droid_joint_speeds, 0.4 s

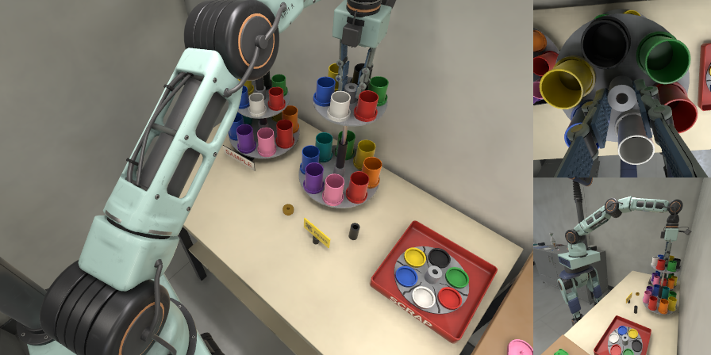R joints -27 55 -18 44 15 83 -7, 653 225 357, 0 0 -100, 37 -93 0, 30. Torso joints 446. Base. Camera 114 -249 905, 33 53 -78, 81 -58 -6

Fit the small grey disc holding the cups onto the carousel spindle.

[-0.06, 0.05, -0.10, 0.16, 0.10, -0.18, -0.06, 0.87, -0.001, 0.000, 0.000, 0.000]
